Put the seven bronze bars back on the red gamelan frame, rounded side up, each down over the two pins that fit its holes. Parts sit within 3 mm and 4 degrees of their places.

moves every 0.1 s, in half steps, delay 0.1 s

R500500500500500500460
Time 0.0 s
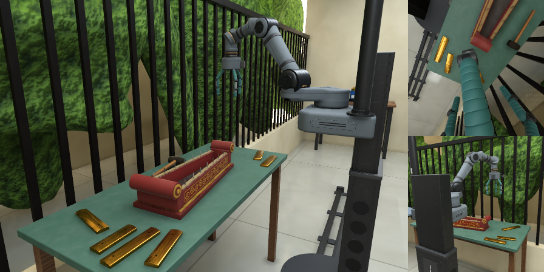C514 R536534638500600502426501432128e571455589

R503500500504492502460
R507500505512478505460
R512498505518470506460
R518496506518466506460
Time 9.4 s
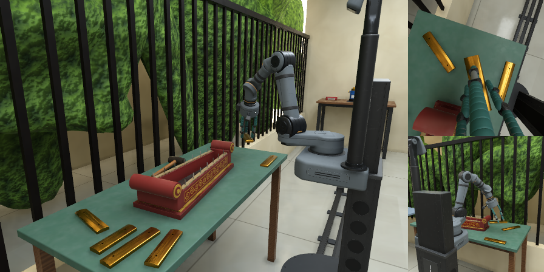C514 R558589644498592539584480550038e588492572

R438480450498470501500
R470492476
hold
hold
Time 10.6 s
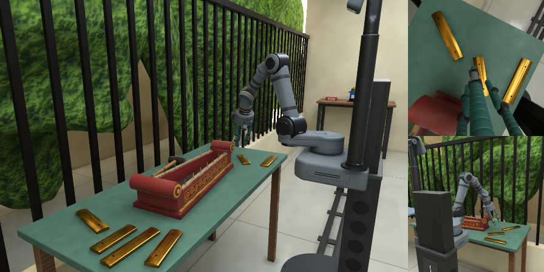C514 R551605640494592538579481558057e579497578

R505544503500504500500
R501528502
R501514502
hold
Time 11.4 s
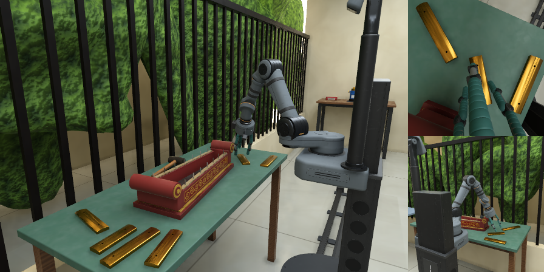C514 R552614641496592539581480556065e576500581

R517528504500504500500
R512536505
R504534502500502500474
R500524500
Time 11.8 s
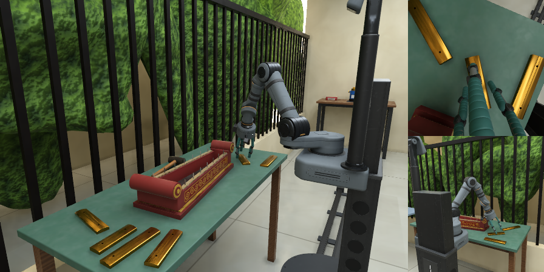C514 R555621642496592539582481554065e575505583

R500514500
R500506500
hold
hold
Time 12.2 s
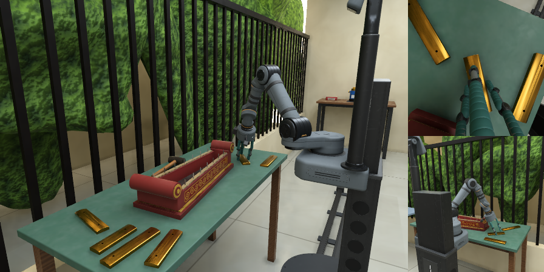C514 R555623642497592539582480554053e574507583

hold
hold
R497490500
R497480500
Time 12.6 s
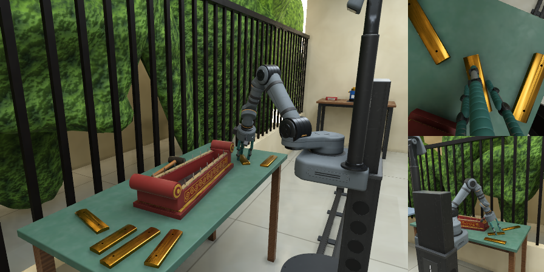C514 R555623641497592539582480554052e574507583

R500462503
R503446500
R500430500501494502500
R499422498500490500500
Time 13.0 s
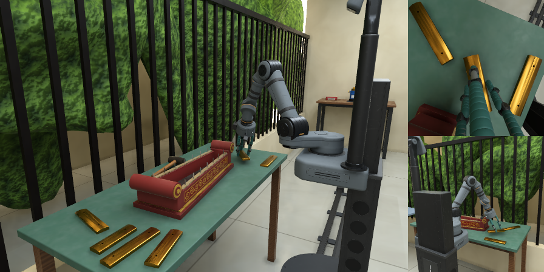C514 R554615641496592539582480554052e576502582

R495418491500484500500
R489418483500480500500
R480418473500474500500
R469422463500470500500
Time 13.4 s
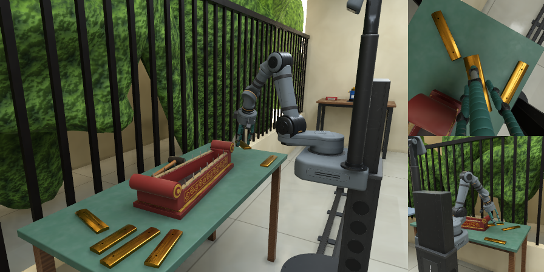C514 R553598638492592537574480564052e585493575

R460428455501468502500
R452436446501468502500
R444450440500466500500
R435462434500464500500
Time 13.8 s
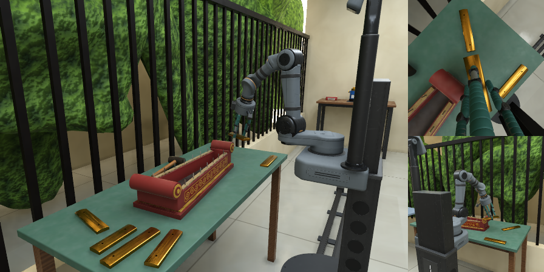C514 R543584626482592534554481582052e594490564

R430474428501464502500
R426482424500464503500
R426492421498466501500
R425500422500468500500
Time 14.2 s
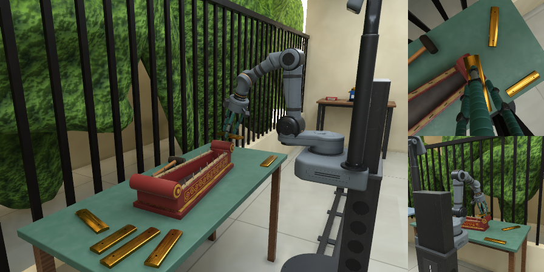C514 R527580610474592528531481593052e593490560

R427506425501470502500
R430510428501470502500
R438512435500474503500
R443516441500478503500
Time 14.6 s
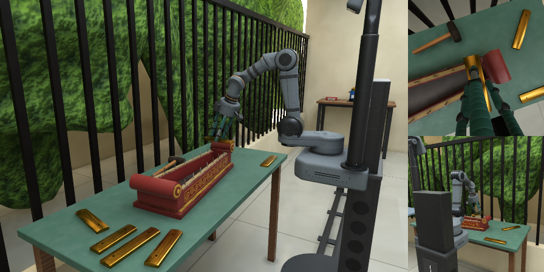C514 R514583596469592523513480597052e588491558

R455518452500482503500
R466518463500486500500
R482516481
R495514494
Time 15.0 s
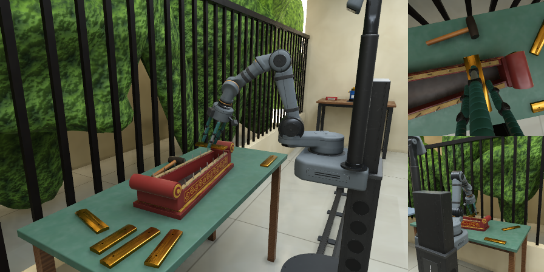C514 R505588587466592519502480598052e581492557

R503508500
R503502500
hold
hold
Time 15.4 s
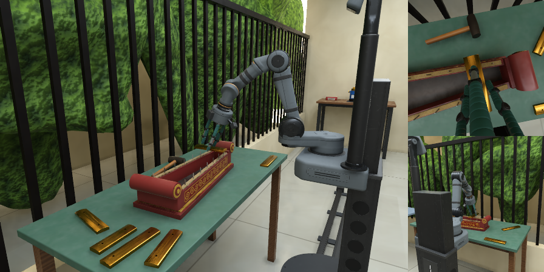C514 R505590587466592519502480598052e579492558

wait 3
R499496496500498500500
R495498491
R494502490
R496506493500498500500
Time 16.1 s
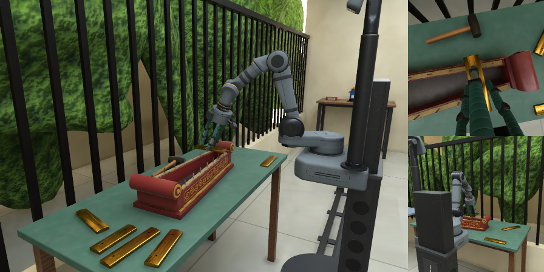C514 R504591586466592519501480598052e578492557

R500510497
R502514499
R503518497
R502520499
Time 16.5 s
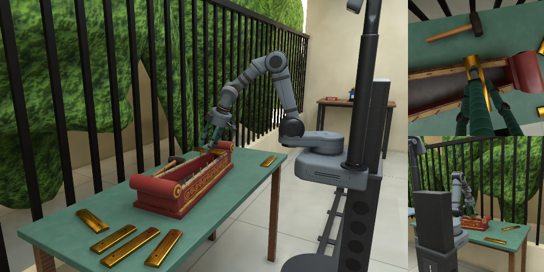C514 R503594585465592519500480598052e576493557

R503522500
R503518500
R503508497
hold
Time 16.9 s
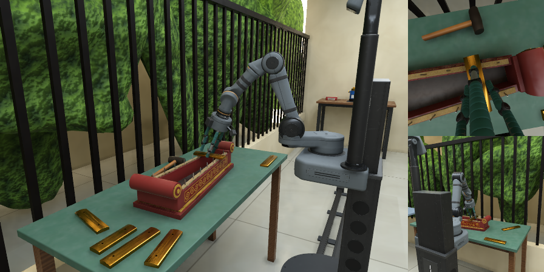C514 R504599585465592519500480598052e573494558

R502498499500500500500
hold
R500502500500500500510
R500502500500500500508
hold
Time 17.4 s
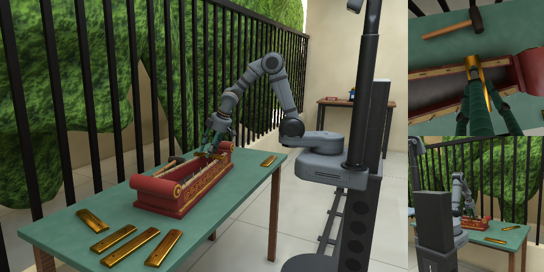C514 R504599585465592519500480598054e573494558

hold
R502498499500500500505
R502488499
R500476500
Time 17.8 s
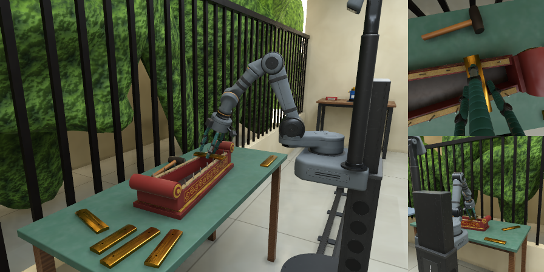C514 R504599585465592519500480598061e574494558

R500462500
R500452503
R501450517500504500500
R503456531500506500500
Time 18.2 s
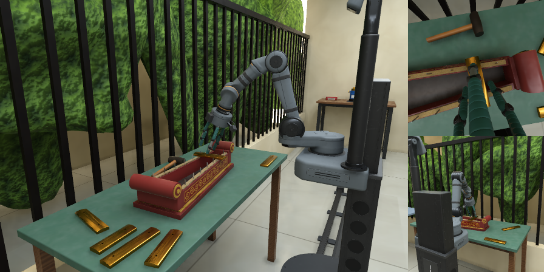C514 R504592585465592519500480598065e578492557

R504464546499508498500
R506472557499510498500
R508478569502514499500
R509482576502516499500
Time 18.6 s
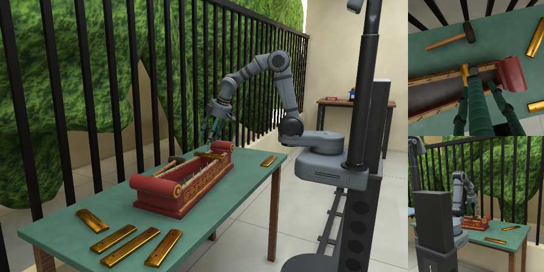C514 R505583596467592520507481598065e580492562

R511488585500518500500
R512494592500518500500
R513498596500520500500
R515502599500520500500
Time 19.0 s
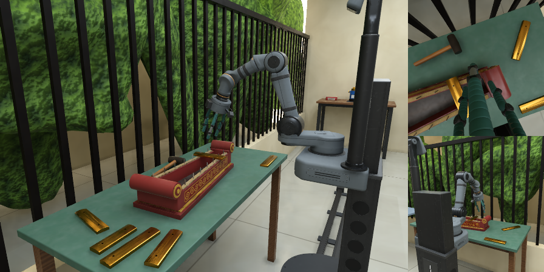C514 R507581614471592525519481596065e577494571

R518510602500522500500
R519516604500522500500
R519522604500522500500
R522528601500522500500
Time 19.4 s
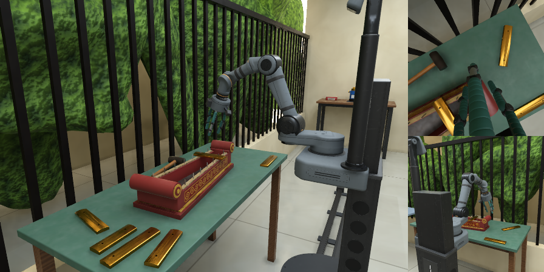C514 R510583636476593528535481592065e573498584

R524536597500520500500
R525540596501520502500
R524544592501518502500
R525548589503518500500
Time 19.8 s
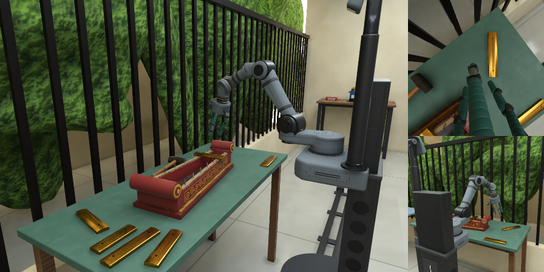C514 R515591657480593531548482586065e570504598

R525550583503516500500
R524552579501514502500
R521550569501512502500
R519548560501512502500
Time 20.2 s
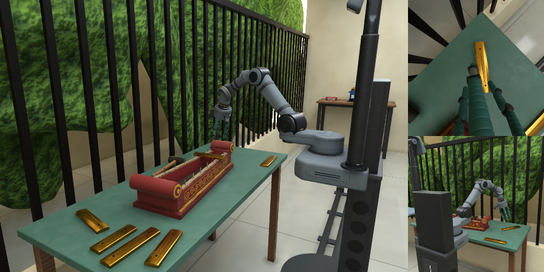C514 R520601673484593533557482580065e568511608

R516544547503510500500
R512540537503506500500
R505530519
R502522506
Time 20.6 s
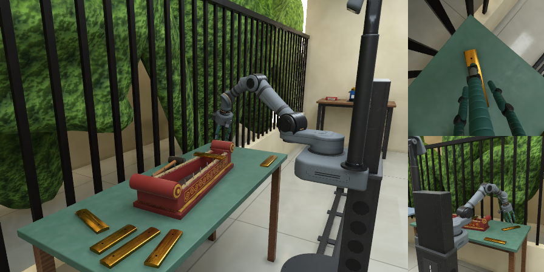C514 R523611684486593534562481576065e567518616

R500512500500500500500
hold
R500502500
hold
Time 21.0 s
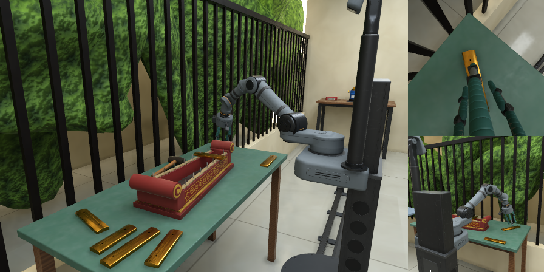C514 R523614685486593534563481576065e567520618

hold
hold
R493516498
R489532496
R490538498
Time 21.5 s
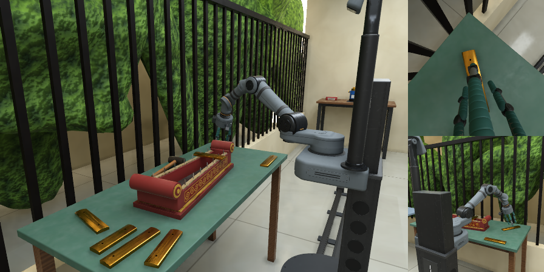C514 R523615685486593534563481576065e566521618

R496534498500498500475
R500524500
R500514500
R500506500
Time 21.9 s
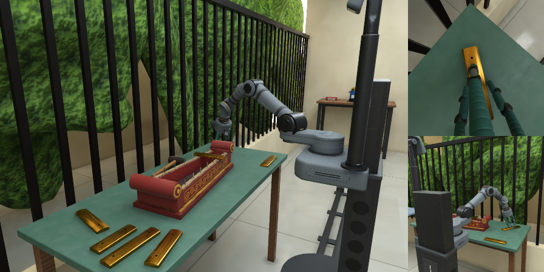C514 R522623684486593534562481576054e564525619

hold
hold
R499494498
R499482498
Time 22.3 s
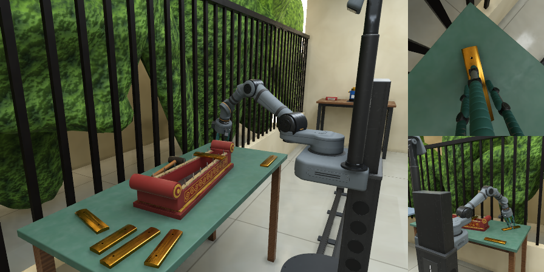C514 R522623684486593534562481576052e564525619

R499462498
R499442498501500502500
R500426484501498502500
R499426467500494500500
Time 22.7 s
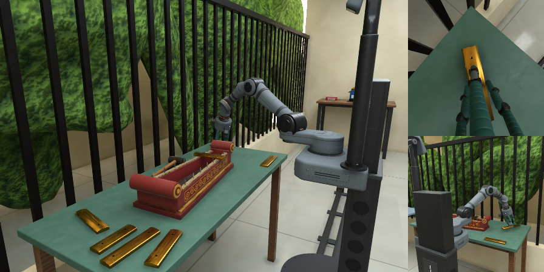C514 R522616684486593534562482576052e566519616

R493430448500490500500
R490432438500488500500
R491432430500486500500
R491432424500484500500
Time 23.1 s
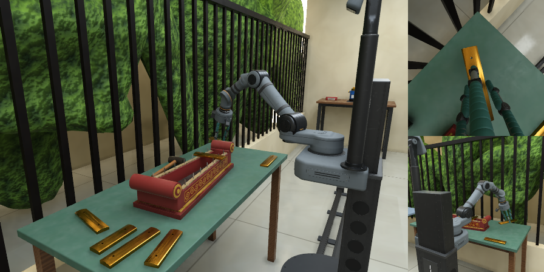C514 R521604675484593533557482580052e568511609

R492438418500484500500
R490440417499482498500
R490446420499482498500
R491452424500484500500e515474443
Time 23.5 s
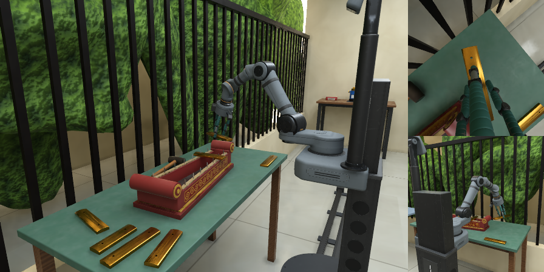C514 R519590656479593530545481587052e574500593

R492460431500486500500e513480447
R493466438500488500500e514482457
R495472450500490500500
R496480461498492501500
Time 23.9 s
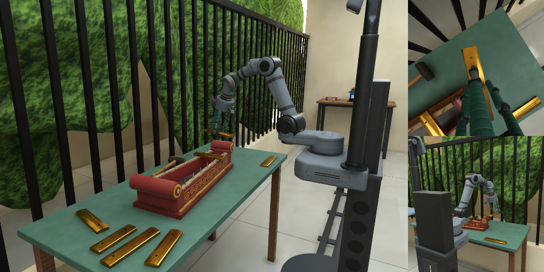C514 R517583642476593529536481591052e578496583

R498486478
R499492493500498500500
hold
hold
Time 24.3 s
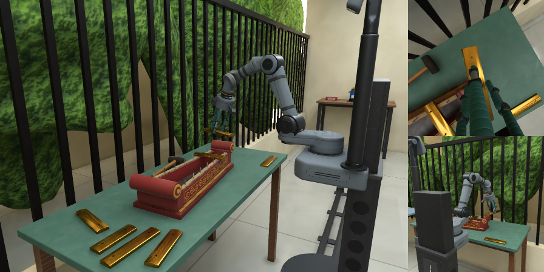C514 R516582638475593528533482592052e578495582

hold
B500505500
B500513500
R502494496 B500523500
B500533500
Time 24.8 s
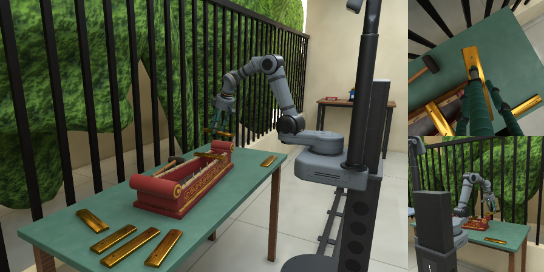C514 R515582636475593527533482593052e576495578

B500542500
B500549501
B500555501
B500560500
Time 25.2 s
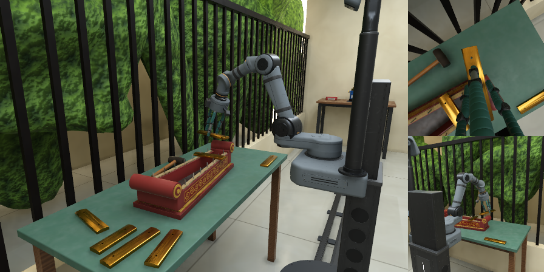C514 R507582622475593527533482593052e569495565

B500564500
B500568500
B500570501
B500570501
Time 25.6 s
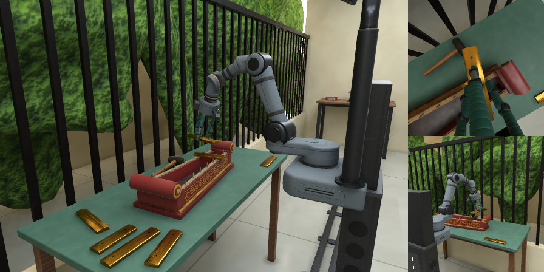C514 R490582595475593528533482593052e550495536

B500569500
B500566500
B500563500
B500558501
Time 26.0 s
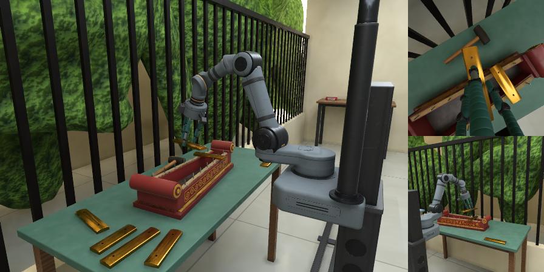C514 R475582570475593528533481593052e536495511

B500552501
B500544500
B500536500
B500528500
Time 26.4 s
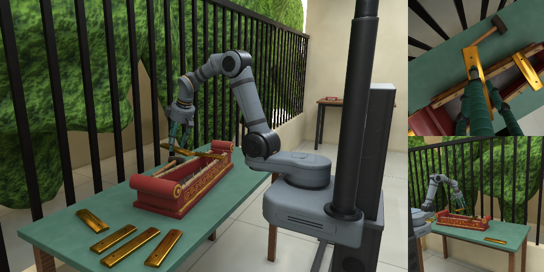C514 R465582553475593528533481593052e527495497

B500519500
B500509500
hold
hold
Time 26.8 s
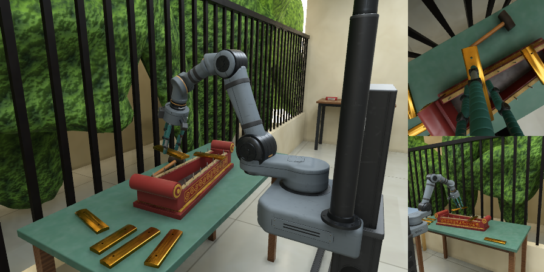C514 R460582545475593528533481593052e523495489

hold
hold
R502494477500494500500
R504498455500488500500
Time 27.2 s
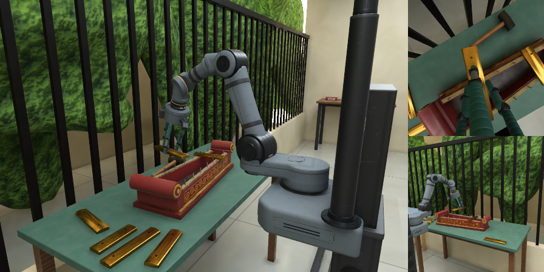C514 R461582545475593527532481593052e523495489

R505500431499484498500
R503500419499482498500
R501502413499480498500
R504506411499478498500
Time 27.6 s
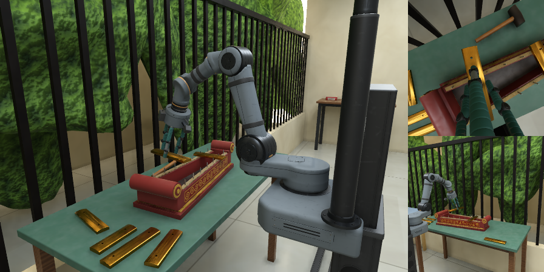C514 R461583533472593525522481596052e527493483

R505508410499478498500
R505508418499478498500
R504510429499482498500
R504512445499486498500
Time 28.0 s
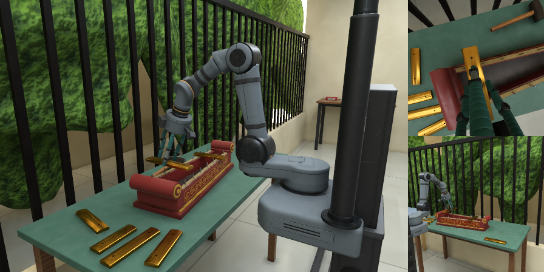C514 R462586513468593519505481598052e532491473

R503512469
R501512489
R502508499
R503502500
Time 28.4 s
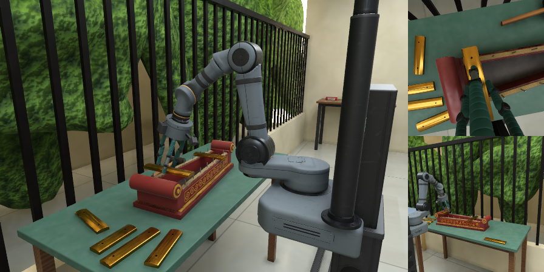C514 R462590507468593518501482598052e531491472

hold
hold
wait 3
R504492499
hold
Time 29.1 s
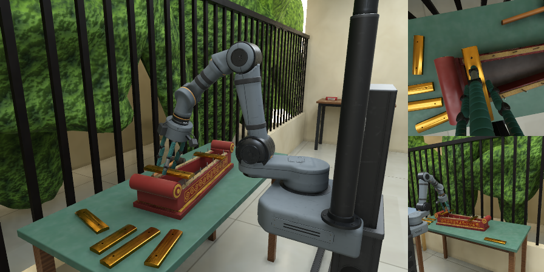C514 R462590508468593518501482598052e531491472

hold
hold
R500500500500498500500
R500508503
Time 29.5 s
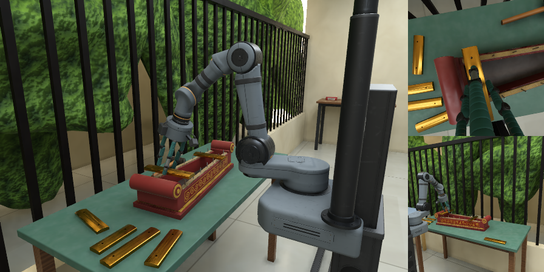C514 R462591508468593517500482598052e531491472

R501514502
R503514500
R503516497
R503518497
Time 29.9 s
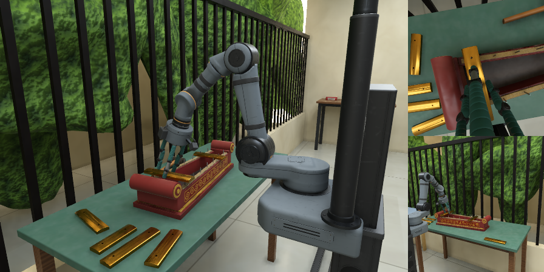C514 R462595508468593517500482598052e529491474

R502520499
R502516499
R502508499
hold
